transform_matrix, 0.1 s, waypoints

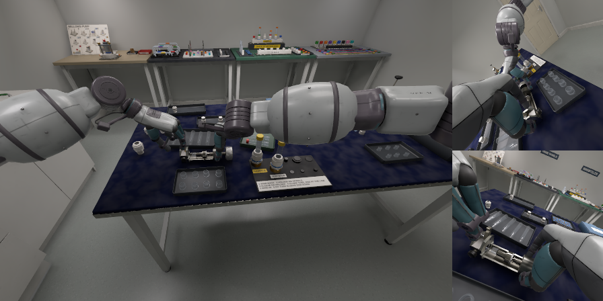R 790 20 39, 0 20 -98, 100 3 0, 24, tips 21 28 153, 22 87 155, 9 56 78. L 763 176 90, 14 -14 -98, -1 99 -14, 17, tips 21 -32 153, 22 -85 155, 9 -54 93. Base. Head -1 40. Camera 258 -3 495, 76 -2 -65, -2 -100 0
right matrix: -0.031 1.000 -0.001 0.790 0.979 0.031 0.201 0.020 0.201 0.005 -0.980 0.039; gripper: 0.024; thumb: 0.021 0.028 0.153; index: 0.022 0.087 0.155; middle: 0.009 0.056 0.078
left matrix: -0.990 -0.014 0.140 0.763 -0.034 0.990 -0.138 0.176 -0.137 -0.141 -0.981 0.090; gripper: 0.017; thumb: 0.021 -0.032 0.153; index: 0.022 -0.085 0.155; middle: 0.009 -0.054 0.093
base: 0.000 0.000 0.000
head: -0.023 0.703

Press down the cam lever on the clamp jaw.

right matrix: -0.028 1.000 -0.007 0.790 0.977 0.029 0.211 0.021 0.211 -0.001 -0.977 0.038; gripper: 0.008; thumb: 0.026 0.059 0.144; index: 0.028 0.055 0.144
left matrix: -0.989 -0.014 0.147 0.763 -0.036 0.988 -0.149 0.177 -0.143 -0.153 -0.978 0.090; gripper: 0.018; index: 0.024 -0.085 0.155; middle: 0.009 -0.054 0.092
head: -0.026 0.704
